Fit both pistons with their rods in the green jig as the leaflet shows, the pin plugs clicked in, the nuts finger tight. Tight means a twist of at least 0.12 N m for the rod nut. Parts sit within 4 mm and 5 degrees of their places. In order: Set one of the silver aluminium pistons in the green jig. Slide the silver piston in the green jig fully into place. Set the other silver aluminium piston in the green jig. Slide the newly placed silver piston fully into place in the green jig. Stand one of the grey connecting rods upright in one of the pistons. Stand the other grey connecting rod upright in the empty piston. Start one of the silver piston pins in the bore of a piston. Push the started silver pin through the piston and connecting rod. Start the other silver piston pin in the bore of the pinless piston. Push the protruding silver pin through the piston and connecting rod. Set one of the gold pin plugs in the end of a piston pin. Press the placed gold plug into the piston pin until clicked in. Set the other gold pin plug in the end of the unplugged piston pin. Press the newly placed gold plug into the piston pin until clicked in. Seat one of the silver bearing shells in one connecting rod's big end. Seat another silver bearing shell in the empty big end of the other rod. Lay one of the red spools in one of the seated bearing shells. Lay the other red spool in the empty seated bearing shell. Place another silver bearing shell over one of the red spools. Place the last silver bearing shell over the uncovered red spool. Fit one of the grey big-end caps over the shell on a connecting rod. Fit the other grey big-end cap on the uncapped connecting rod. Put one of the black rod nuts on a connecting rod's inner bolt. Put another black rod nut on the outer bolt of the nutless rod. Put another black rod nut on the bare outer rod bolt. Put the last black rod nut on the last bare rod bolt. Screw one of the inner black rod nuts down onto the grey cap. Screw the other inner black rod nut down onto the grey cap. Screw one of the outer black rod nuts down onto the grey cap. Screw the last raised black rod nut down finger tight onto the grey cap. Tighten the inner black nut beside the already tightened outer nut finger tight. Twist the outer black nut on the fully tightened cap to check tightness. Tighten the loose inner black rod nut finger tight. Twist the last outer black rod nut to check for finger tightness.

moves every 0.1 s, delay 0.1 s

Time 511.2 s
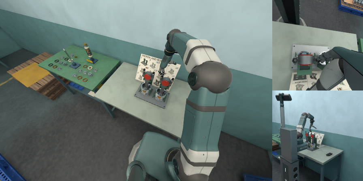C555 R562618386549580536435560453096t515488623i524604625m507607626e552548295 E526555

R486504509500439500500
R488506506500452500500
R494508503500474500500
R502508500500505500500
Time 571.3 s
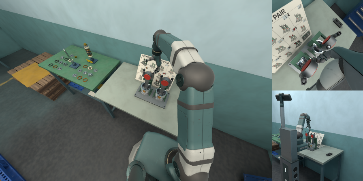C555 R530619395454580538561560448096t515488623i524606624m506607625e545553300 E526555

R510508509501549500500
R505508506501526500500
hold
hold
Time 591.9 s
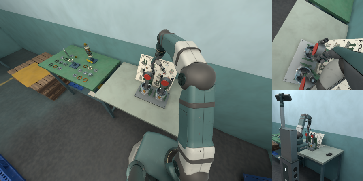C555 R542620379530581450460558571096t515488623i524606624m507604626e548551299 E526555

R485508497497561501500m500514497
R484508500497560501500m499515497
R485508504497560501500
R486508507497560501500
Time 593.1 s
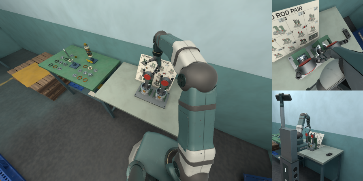C555 R528620393444580523574560470096t515488623i524606624m507606625e545551299 E526555

R504510510500538500500
hold
R499509503501504500500
hold
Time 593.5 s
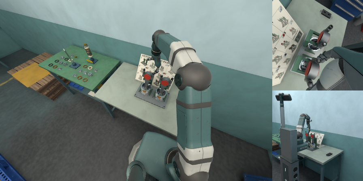C555 R530620396459580543555560441096t515488623i524606624m507607625e545553300 E526555

hold
Rm498513498
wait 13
Rm498512499
hold
hold
hold
hold
hold
hold
Rm497513497
hold
hold
hold
Rm498513498
hold
hold
hold
hold
hold
Rm499513498
hold
hold
hold
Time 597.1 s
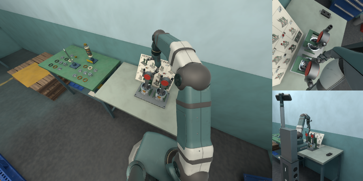C555 R531620396459581543555559441096t515488623i524606624m506607625e545553300 E526555

hold
hold
Rm499512498
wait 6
R504509506502524500500
R509509508502544500500
R508509508502537500500
R503509505502517500500
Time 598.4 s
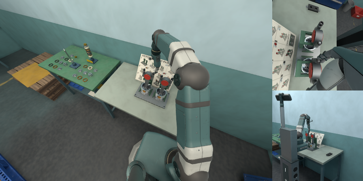C555 R534620398479581555528559424096t515488623i524606624m506607625e545555302 E526555

hold
Rm499512498
hold
hold
hold
hold
hold
hold
hold
hold
hold
hold
hold
hold
hold
Rm500512498
hold
hold
hold
hold
hold
hold
Rm499512498
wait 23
R498502502
R497497500502496500500m499511498
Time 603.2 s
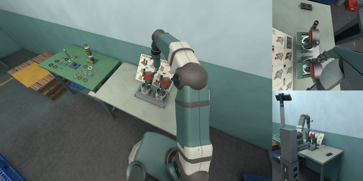C555 R534620398481581556526559423096t515488623i524606624m506607625e545555302 E526555

R492496496502477500500
R489498492502456501500
R488499489501444501500m500497500
R490500488500441500500m501491502
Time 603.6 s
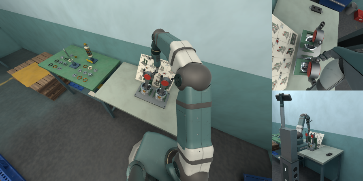C555 R530619395460580544554560441096t515488623i524606624m505617623e545551298 E526555

R492500486500441500500m501491502
R495500484501441500500m501494501
R499500483501441500500
R503500484500441500500
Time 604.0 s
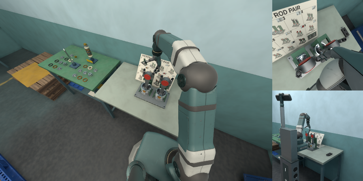C555 R526619387440580501580560500096t515488623i524606624m507607625e546549295 E526555

R506500486500442500500
R509500487500442500500
R511500488500442500500
R513500490500442500500
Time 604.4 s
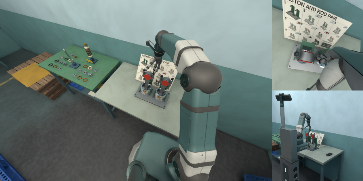C555 R529619381454580461560560552096t515488623i524606624m507607625e547548295 E526555

R515502494500442500500
R515505496500445500500
R510509498500464500500
R503510500500489500500
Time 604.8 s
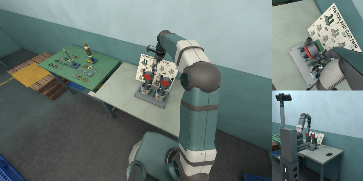C555 R537620377501580440498560580096t515488623i524606624m507606625e548550297 E526555

R495508500499520500500
R488508501498544500500
R485507504497557500500i499502499m500504500
R486507507497560500500i499504499
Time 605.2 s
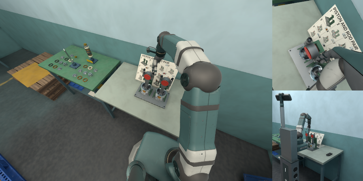C555 R534621378481581445524558578096t515488623i525603625m506603625e548549296 E526555

R488507510497560500500m500506500
R490507512498559500500i499505498
R492507514498559500500i499506497m499508500
R495507515498560500500i499507497
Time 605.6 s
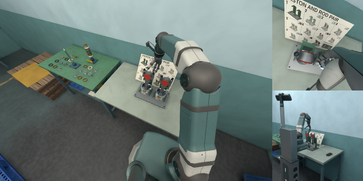C555 R528621384445580476572560535096t515488623i524603625m507602625e547549296 E526555

R498507516498560500500m499510499
R501507517498560500500i500507497m499511499
R505507516499561500500i500508497m499512499
R507507515500557500500m500512499
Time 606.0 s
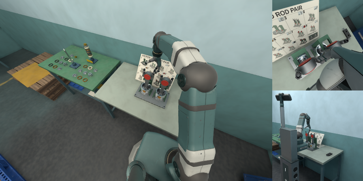C555 R528621392444580523574560470096t515488623i523604625m506602626e545551298 E526555

R505507509500537500500i501506497m500513498
R501507505500516500500i501501499m501514498
Ri501497501
Rm501515498
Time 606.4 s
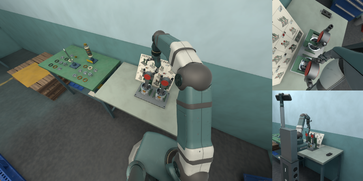C555 R530621396459580543554560441096t515488623i523607624m506603626e545553300 E526555

hold
Ri500502500m501515498
Rm501516497
hold
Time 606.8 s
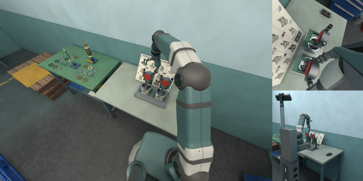C555 R530621396459580543554560441096t515488623i524605625m506604626e545553300 E526555

Rm501517497
hold
Rm501517496
Rm501518496
hold
Rm501518496
Rm501519496
hold
Rm501519495
hold
Rm501520495
hold
hold
Rm501520495
Rm501521495
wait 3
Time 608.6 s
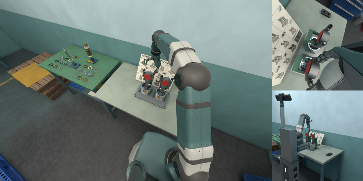C555 R530620396459580544554560441096t515488623i524606624m506605625e545553300 E526555

Rm501521494
hold
Rm501522494
hold
hold
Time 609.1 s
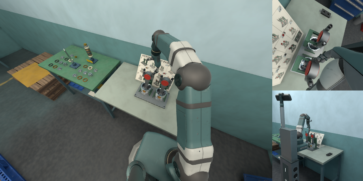C555 R530620396459580543554560441096t515488623i524606624m507607625e545553300 E526555

hold
hold
Rm500519495
hold
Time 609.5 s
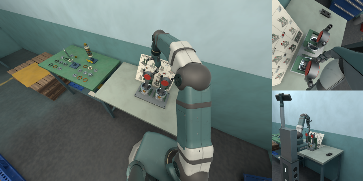C555 R530620396459580543554559441096t515488623i524606624m507608625e545553300 E526555

Rm500518496
hold
hold
hold
Rm500517496
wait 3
Rm500516497
hold
hold
Rm499516496
hold
R500510502502503500500
R504510505502522500500
R509510508501541500500m500516497
R508510508501536500500
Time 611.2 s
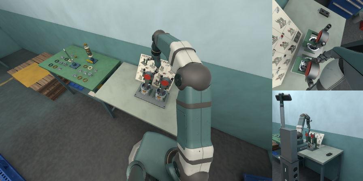C555 R532620397468580550543559432096t515488623i524606624m506607625e545554301 E526555

R503510506502518500500m499515497
Rm500514497
R499510503
hold
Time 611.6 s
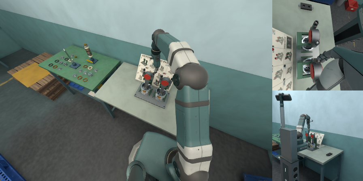C555 R534620398481581556525559423096t515488623i524606624m506608625e545555302 E526555

Rm500513497
hold
hold
Rm500512497
hold
hold
Rm499512498
Rm499511498
Rm499511499
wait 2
Rm500511499
hold
Rm500510499
hold
Rm499510499
hold
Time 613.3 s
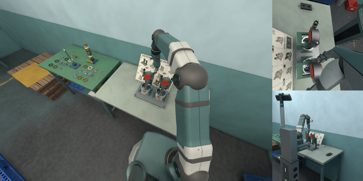C555 R534620398481581556525559423096t515488623i524606624m507607625e545555302 E526555

hold
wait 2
Rm499510499
hold
hold
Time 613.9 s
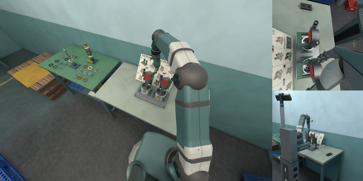C555 R534620398481581556526559423096t515488623i524606624m506607625e545555302 E526555

Rm500509499
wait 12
Rm499508499
hold
hold
hold
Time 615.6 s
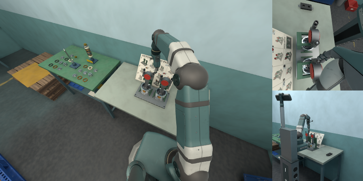C555 R534620398481581556525559423096t515488623i524606624m506606625e545555302 E526555

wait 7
R499500504
R500492504502499500500m500509500
R504484502502488500500
R509480499501476500500m501500500
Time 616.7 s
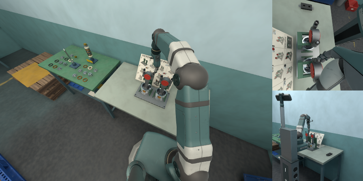C555 R534618398480581555527559424096t515488623i524606624m506614625e545554301 E526555

R515481497500463501500m500493500
R517487499499454501500m500492500
R518490499499450501500
R517492499499449501500
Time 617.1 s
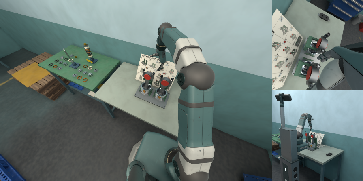C555 R539612397453581536562559449096t515488623i524606624m506608625e549554301 E526555

R516493499500449501500
R514495500500449501500
R514497499500449501500
R513497499501448501500
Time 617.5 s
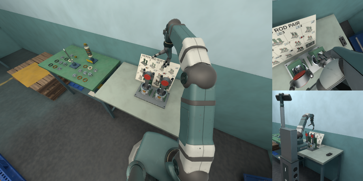C555 R545609395440580496580560502096t515488623i524606624m506607625e553557304 E526555

R512498499501448501500
R510498499501449501500
R509499498501449501500
R509499497501449501500
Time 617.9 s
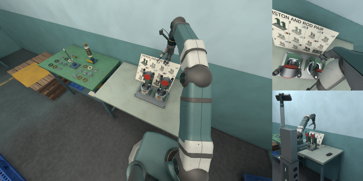C555 R550608393457579457557561555096t515488623i524606624m506607625e556563309 E526555

R508499496500449500500
R508499496500448500500
R507500495500449500500
R507499494500449500500
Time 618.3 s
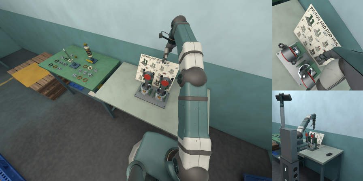C555 R555607391495580440506561579096t515488623i524606624m506607625e556568312 E526555

R507499493499449500500
R508500493499448500500
R508501492499449501500
R508500490499449501500
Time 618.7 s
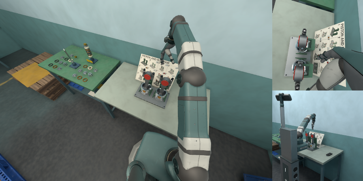C555 R560607388536579451452561563096t515488623i524606624m506607625e555564310 E526555

R509500489499449501500
R510501489499449501500
R511502489500449501500
R512502489500449501500
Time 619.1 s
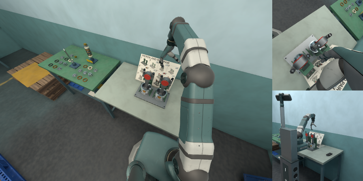C555 R564608386559580486422561514096t515488623i524606624m506607625e555555302 E526555

R512503489500449501500
R514505490500449501500
R515507490500449501500
R516509489501450501500
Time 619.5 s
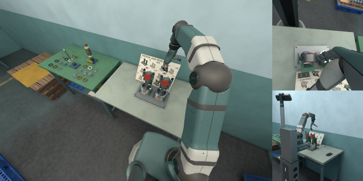C555 R570610383552580528431559459096t515488623i524606624m506607625e556547293 E526555

R514510490501454501500
R513510492501461500500
R510507496501471500500
R507505497501481500500
